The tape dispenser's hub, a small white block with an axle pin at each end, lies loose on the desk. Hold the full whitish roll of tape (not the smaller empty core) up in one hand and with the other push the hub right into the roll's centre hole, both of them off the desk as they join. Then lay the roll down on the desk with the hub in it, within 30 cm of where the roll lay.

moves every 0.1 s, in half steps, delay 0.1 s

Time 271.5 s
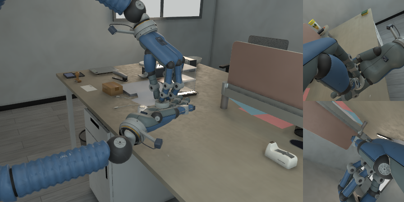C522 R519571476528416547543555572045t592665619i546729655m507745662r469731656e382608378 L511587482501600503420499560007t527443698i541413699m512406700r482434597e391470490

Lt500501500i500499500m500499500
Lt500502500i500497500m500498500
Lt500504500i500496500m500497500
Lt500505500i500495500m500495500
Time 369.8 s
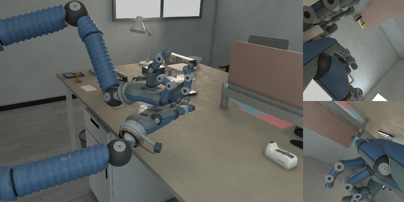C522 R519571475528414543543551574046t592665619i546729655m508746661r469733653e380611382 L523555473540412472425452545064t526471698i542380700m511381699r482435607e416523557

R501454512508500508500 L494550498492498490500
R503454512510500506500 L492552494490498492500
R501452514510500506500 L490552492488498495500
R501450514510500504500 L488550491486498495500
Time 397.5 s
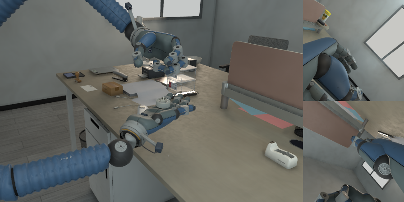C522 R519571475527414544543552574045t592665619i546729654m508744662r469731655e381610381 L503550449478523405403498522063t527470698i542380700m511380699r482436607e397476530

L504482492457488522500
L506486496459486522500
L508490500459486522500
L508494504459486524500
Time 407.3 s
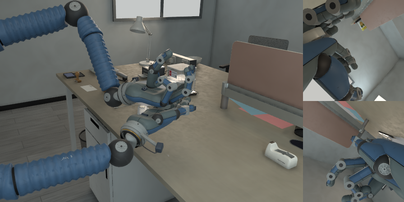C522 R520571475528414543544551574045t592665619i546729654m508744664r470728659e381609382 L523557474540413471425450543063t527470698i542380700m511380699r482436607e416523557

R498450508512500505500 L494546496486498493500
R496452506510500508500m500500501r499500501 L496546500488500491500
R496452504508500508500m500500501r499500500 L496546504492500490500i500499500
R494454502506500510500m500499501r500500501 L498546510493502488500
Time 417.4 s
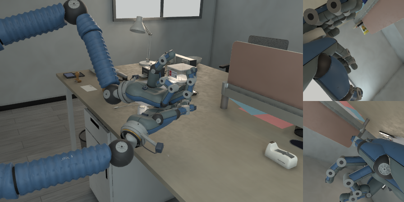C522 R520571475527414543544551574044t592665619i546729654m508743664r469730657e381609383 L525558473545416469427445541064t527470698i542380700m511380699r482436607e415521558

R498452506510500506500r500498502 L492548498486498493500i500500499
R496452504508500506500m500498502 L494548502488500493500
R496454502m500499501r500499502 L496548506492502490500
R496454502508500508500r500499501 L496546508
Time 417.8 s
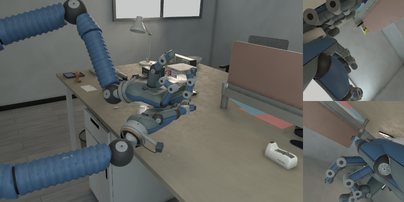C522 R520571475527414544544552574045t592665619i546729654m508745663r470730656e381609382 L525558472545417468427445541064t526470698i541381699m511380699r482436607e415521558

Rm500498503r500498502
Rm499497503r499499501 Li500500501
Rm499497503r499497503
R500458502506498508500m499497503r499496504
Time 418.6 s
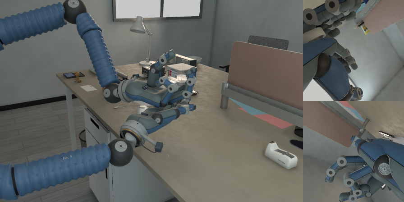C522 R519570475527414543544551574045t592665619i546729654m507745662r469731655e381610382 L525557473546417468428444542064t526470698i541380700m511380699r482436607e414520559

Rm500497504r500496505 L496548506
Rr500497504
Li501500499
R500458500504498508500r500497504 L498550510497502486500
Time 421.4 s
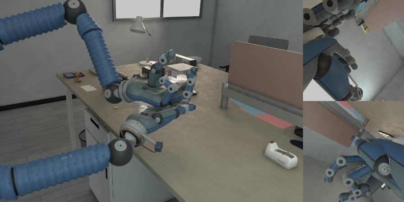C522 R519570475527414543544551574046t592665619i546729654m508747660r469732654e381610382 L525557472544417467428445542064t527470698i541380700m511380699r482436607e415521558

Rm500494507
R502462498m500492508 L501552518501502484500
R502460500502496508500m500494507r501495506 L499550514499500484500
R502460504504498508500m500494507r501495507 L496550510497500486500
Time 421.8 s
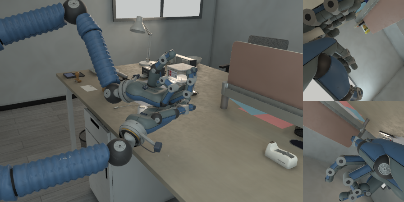C522 R519570474528414543544551574045t592665619i546729654m508744662r469733653e380611382 L525557472545417468428445543064t527470698i541380700m511380699r482436607e414521559

R502458506506498508500m500494508 L494550506495498488500
R502458510506500506500m500495506r500495506 L492550502493498488500
R502456508508500506500m500498503 L490552498492498490500
R502454510510500504500m500499502 L490552496490498492500
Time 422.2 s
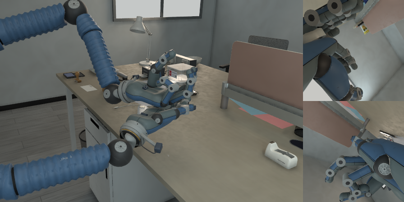C522 R519571474527414542544550574044t592665619i546729654m508742666r470730657e381610383 L525557473545416470428445542064t527470698i541380700m511380699r482436607e415521558

Rm500499501 L488550495486496495500
R500452510m500498502
Rr500498502 L488550495486498495500
Rm500500501r499499501 L490548496
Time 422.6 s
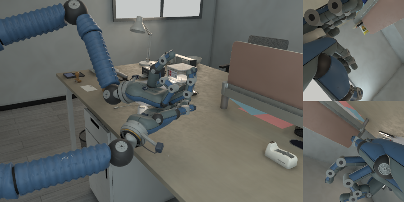C522 R520571475528414543544551574044t592665619i546729654m508743665r470729657e381609383 L525558472545416469427445541064t527470698i541380700m511380699r482436607e415521558

R498454506510502504500m499500500 L492548500488500493500
R496454504508500504500m500499501 L494548504492500492500
R494454502506500506500m500499500r500499501 L496548508494502490500
R496456498504498508500m500498501r500499501 L499548512495502488500
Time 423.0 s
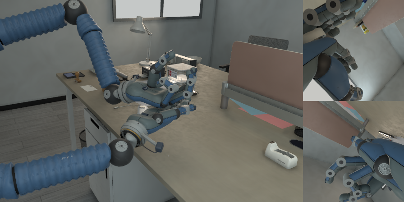C522 R519571475527414543544551574045t592665619i546729654m508745662r469731656e381609383 L525557472545416468427445541064t527470698i541380700m511380699r482436607e415521558

R498458496502498510500m500498502 L501550516497502488500
R498460494m500497504 L501550518499502486500
R498460494500498510500 L503550520501504486500
Rr501496506 L501550520
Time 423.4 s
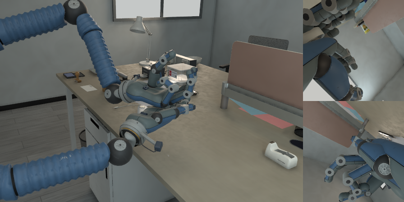C522 R519570475528414543544551574046t592665619i546729654m507747660r469733652e381610382 L526557472544416467428445542064t527470698i541380700m511380699r482436607e415521558

Rr501495506
R502460498502496510500m501495506r501494508 L499550518501500484500
R502460500502496508500m501495506r501493508 L499550516499500484500
R502460504504496508500m500495507 L497550512497498486500
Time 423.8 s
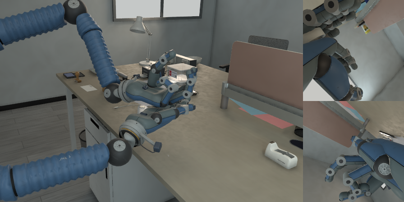C522 R519570474528414543544551574046t592665619i546729654m508745661r469733653e380611382 L526557472545417468428445543064t527470698i541380700m511380699r482436607e414521559

R504458504504498506500r501494507 L494552506495498488500
R502456508506500506500 L492550502493498488500
R502454510508500504500 L490550498492498490500
R500454510510500504500m500496504r500497504 L488550497490498492500
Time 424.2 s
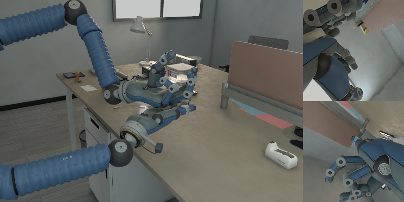C522 R519571474527414543544551574045t592665619i546729654m508745663r470730657e381610383 L526558472546416470428445542064t527470698i541380700m511380699r482436607e415522558

R502452510512502503500m500497503 L488550495488498495500
Rm500497503r500498502 L488550495
Rm500499502r500498502
R500452506510500504500m500499501 L490548498486498495500
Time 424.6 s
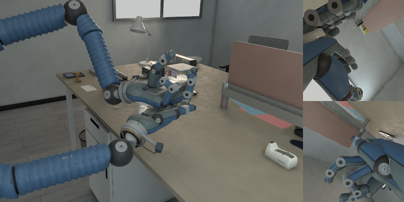C522 R520571475528414543544551574044t592665619i546729654m508743665r470730657e381609383 L525558472545416469427446541064t527470698i541380700m511380699r482436607e415522558

R498452504508500504500m500499501 L492548500488498495500e534562462
R496452502506500504500m500499501r500499501 L494548504490500492500
R496454500506500506500 L494548506494500490500
Rm500499501 L494548508494500490500
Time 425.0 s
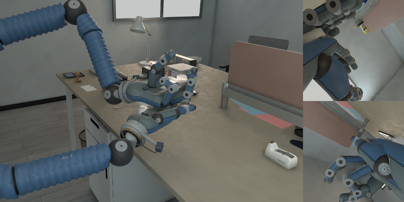C522 R519571475527414543544551574045t592665619i546729654m508744663r470731656e381609383 L525558472544416468427445542064t527470698i541380700m511380699r482436607e415521558

hold
hold
hold
hold
Rr500497503
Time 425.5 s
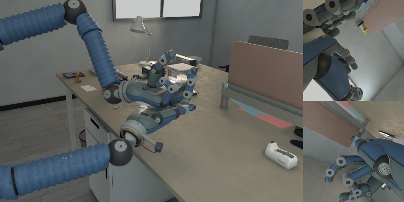C522 R519570475528414543544551574045t592665619i546729654m508745662r469732655e381610382 L525558472545416468428445542064t527470698i541380700m511380699r482436607e415521558

hold
hold
Rm501497504r500497504
hold
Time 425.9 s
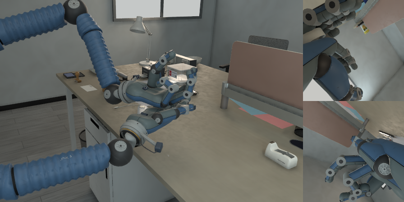C522 R519570475528414543544551574046t592665619i546729654m508746661r470731655e381610382 L525558472545416468428445542064t527470698i541380700m511380699r482436607e415521558

hold
hold
Rm500496505r500498503
R500458502 L496550508495500488500
R498458500502498508500 L497548512497502486500
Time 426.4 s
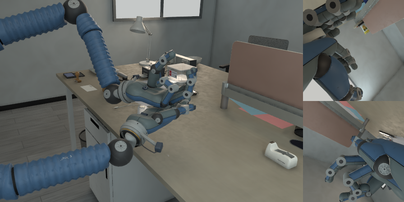C522 R519570475527414543544551574046t592665619i546729654m508746661r469731655e381610382 L525558472545417468428445542064t527470698i541380700m511380699r482436607e415521558

R498458498500498510500 L499548516499504484500
R498458496m500496505 L499546520501504482500
R498458496500496510500r500496505 L501548522501502480500
R498460496m500495505 L499548524501502480500
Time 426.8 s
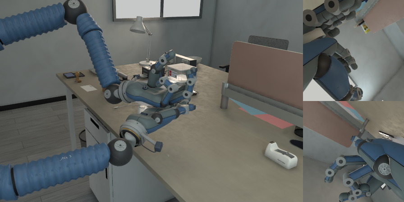C522 R519570475528414543544551574046t592665619i546729654m508746661r469732654e381610382 L525557472544416468428446543064t527470698i541380700m511380699r482436607e415521558

L499550522
R500460498500496510500m500496505 L497550520501502482500
R500460502502496510500 L497548516499500482500
R502460504504498510500 L495548512495500482500
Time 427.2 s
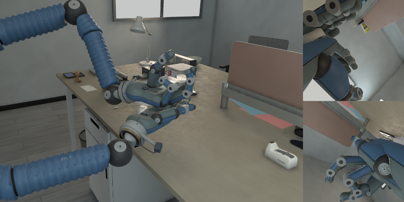C522 R519570474527414543545550574045t592665619i546729654m508744663r469733653e380610382 L525557473544415469427447544064t527470698i541380700m511380699r482436607e415521558

R504460506504498510500r500495505 L492550508493498486500
R502458508506500508500m499496504 L492550504491498488500
R502454510508500506500m499497503r500496504 L492548500490498490500
R501454512510500506500 L490548496490498490500
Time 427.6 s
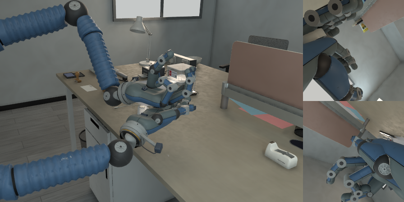C522 R519571474527414543544551574045t592665619i546729654m508744664r469730656e381610383 L524557473543415471426448543064t527470698i541380700m511380699r482436607e415523558

R501454512512500503500 L490548494488498493500
hold
Rm500499501
R498452508510500506500 L492546498490498492500
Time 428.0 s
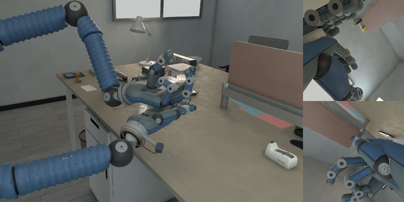C522 R520571475527414543544551574044t592665619i546729654m507743664r469730657e381609383 L524557473542414471426449543064t527470698i541380700m511380699r482436607e416523558

R494452508m500499501r500498502 L496544500490500492500
R494452506508500508500m500499501 L498544504492502490500
R494454502506498510500m500499501 L500544510495502488500
R494456502504498510500m500499501r500498503 L503544514497502486500
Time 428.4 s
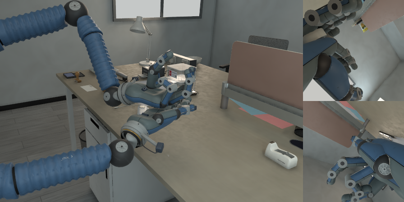C522 R520571474527414543544551574045t592665619i546729654m508744663r470729657e381609383 L524558473542415470426448543064t527470698i541380700m511380699r482436607e415523558

R494458500503496512500 L503544516499502484500
R496460498m500497504r500497504 L505548518501504484500
R498462496501496512500r500497505 L503548520503504484500
R498462496r500496505
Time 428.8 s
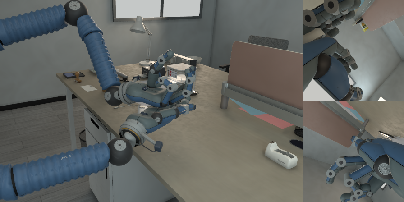C522 R519570475527414544544552574046t592665619i546729654m508746660r469732654e381610382 L524557473542414469426448544064t527470698i541380700m511380699r482436607e415522558

Rm500496505 L501548522503502484500
R498460500502496510500r500496505 L501548518501500484500
R502460502m500496505r500495507 L499548514499500484500
R502460504504496510500r500494507 L496550510497500486500
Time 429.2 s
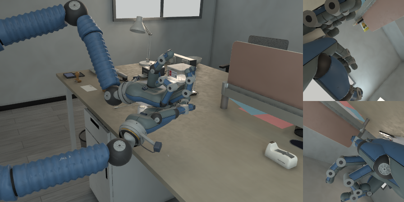C522 R519570474527414543544551574046t592665619i546729654m508746661r469733653e380611382 L524557473543415470427448544064t527470698i541380700m511380699r482436607e415522558

R502456508506498508500r500495506 L496548506495498486500
R502454508r500492509 L494548502493498488500
R502452510510500506500r500495505 L492550500492498490500
Rm500499502r501494506 L490548498490498492500
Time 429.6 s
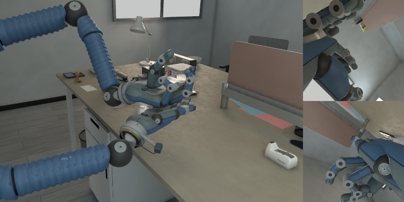C522 R519571475528414543544551574044t592665619i546729654m508743664r469731656e381610383 L524557473543414471426449543064t527470698i541380700m511380699r482436607e416523558

R500450508512500503500m500500501r501497503 L490548498488498495500
R500448508m501500501 Lt499500500
Rm501498502r501498500 L492546498488498495500
R498448504m500495505r501499499 L494546502490498492500
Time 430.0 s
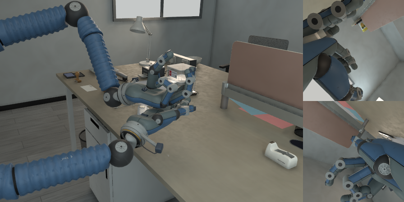C522 R520571475528414543544551574045t592665619i546729654m508745663r469728660e381610383 L524557473542414471426449543064t527470698i541380700m511380699r482436607e416523558

R498452504510500506500m500496504r500498500 L496548504490500492500
R496454502508500508500m500500499r500498499 L498546508492502490500
R494456500504500508500r500496501 L498546510496502490500
R494456498502498510500m499500500r500497501 L501546514499502488500
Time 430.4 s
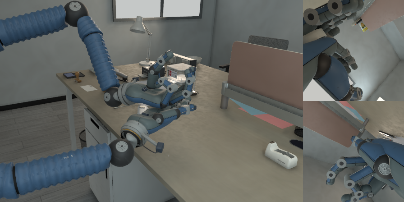C522 R520571475527414543544551574045t592665619i546729654m509744663r470728657e381609383 L524557473542414470426449543064t526470698i541380700m511380699r482436607e416523558

R496460498r500501499 L501544516501502486500
R496460496501496512500m499497504r499503498 L503544520503502486500
Rm499495506r499500502 L503544520503502484500
Rm499495507r499500502 Lt501500500
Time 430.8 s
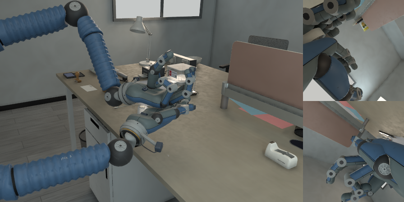C522 R519570475527414543544551574047t592665619i546729654m508749657r470730653e381610382 L524557473541414469426449544064t526470698i541380700m511380699r482436607e415523558

Rm499495507r500498505
R502464500500498510500m499494508r500496506 L503548518503500484500
R502462502502498510500m500491511r501493509 L501550514501500486500
R504462504504498510500m500491511r501496505 L498550510497500486500
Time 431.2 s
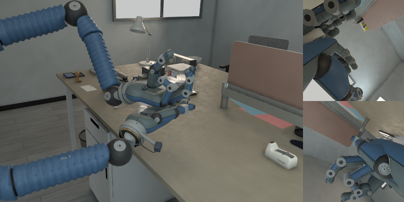C522 R519570474527414543544551574047t592665619i546729654m507749657r469732653e380611382 L524557473542414470426449544064t527470698i541380700m511380699r482436607e415523558

R502460506504498508500m500491510r501498504 L494548506495498488500
R502458508506498508500r500497504 L494548502493498488500
R502456510508500506500r500497504 L492548498492498490500
R502456510m500497503 L490550496490498492500
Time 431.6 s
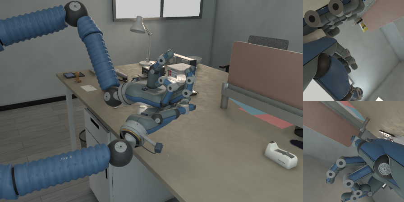C522 R519570474527413542544550574044t592665619i546729654m508742666r469732655e381610383 L524557473543414472426449544064t527470698i541380700m511380699r482436607e416523558

R503454512510502504500m499498503 L490548496
R500454510m499499502 L490548496488498495500
Rm500500501 L490548496488498495500
R496454506510500506500m500500501r500498503 L492546500490498494500
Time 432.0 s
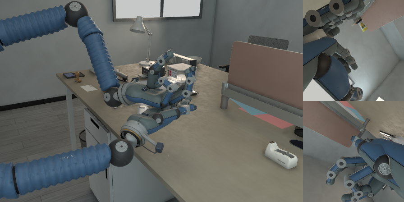C522 R520571475527414543544551574044t592665619i546729654m508742666r469731656e381609384 L524557473542414471425449543064t527470698i541380700m511380699r482436607e416523558

R496454506508500508500m500499501r500498502 L496546502492500492500
R494454502508498508500m500496504r500498502 L498546506492502490500
R494456500506498508500m500491509r500499501 L500548510494502490500
Rm499491509r500499501 L501548512
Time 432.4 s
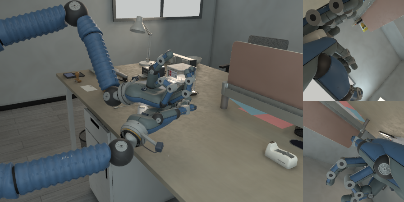C522 R520571475527414543544551574045t592665619i546729654m508745663r469730657e381609383 L524557472542415470426448543064t527470698i541380700m511380699r482436607e415523558

R496456502m499498501r500499501
Rm498501497
Rm498501496r501500500
Rm498500497
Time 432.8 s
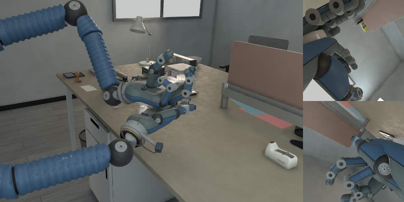C522 R519570475527414543544551574044t592665619i546729654m508743665r469730657e381610383 L524557473543415470426448544064t527470698i541380700m511380699r482436607e415523558

Rm499495502r501500500
Rm500497501r500498502
Rm500499500
Rm500499500r500496505
